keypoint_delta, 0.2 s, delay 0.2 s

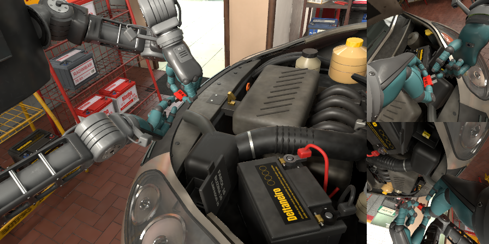R -67 385 613, 56 -25 79, 2 96 29, 10, tips 15 29 124, 16 66 125, 6 43 74, -10 40 66. L -42 385 643, -10 98 17, -62 -20 76, 16, tips 16 -22 106, 18 -62 109, 6 -44 66, -10 -42 59. Camera 1367, -6 58 81, 100 10 0

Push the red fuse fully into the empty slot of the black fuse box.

R515496524499493497499502501t500499500i500499500m500500501r500500501 L500500500503500496497498503t500499499i500505498m500500500r500500500
